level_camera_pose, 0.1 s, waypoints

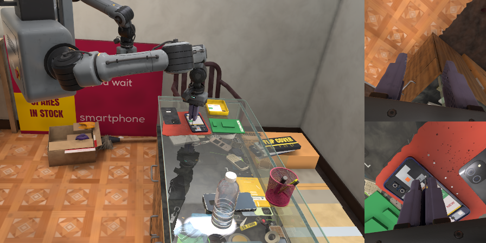R 113 704 1268, 1 100 0, -93 0 38, 9. L -235 662 1649, 0 100 -1, 83 0 56, 50. Base. Camera 1723, 5 50 87, 100 -9 0
R528676567501600500407500538009 L441665662500600499583500556050 B500500500

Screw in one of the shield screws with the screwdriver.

R528676567500600501423500563000
